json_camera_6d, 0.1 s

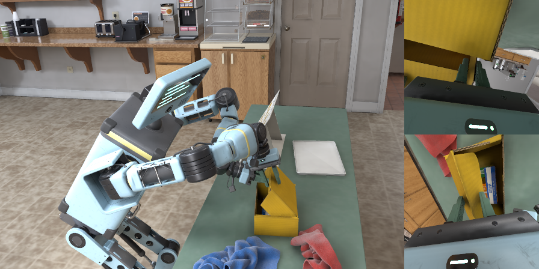R 261 176 1513, 38 87 31, -91 28 31, 34. L 273 184 1654, 95 30 -1, 13 -37 92, 16. Base. Camera 952, -5 -91 -40
{"right": {"position": [0.261, 0.176, 1.513], "rotation": [-0.187, 0.403, -0.896, -0.907, 0.278, 0.315], "gripper": 0.034}, "left": {"position": [0.273, 0.184, 1.654], "rotation": [-0.273, 0.880, 0.390, 0.130, -0.368, 0.921], "gripper": 0.016}, "base": [0.000, 0.000, 0.000]}

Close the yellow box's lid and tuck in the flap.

{"right": {"position": [0.262, 0.179, 1.513], "rotation": [-0.190, 0.404, -0.895, -0.909, 0.273, 0.316], "gripper": 0.033}, "left": {"position": [0.260, 0.181, 1.655], "rotation": [-0.275, 0.879, 0.390, 0.131, -0.368, 0.921], "gripper": 0.016}, "base": [0.000, 0.000, 0.000]}
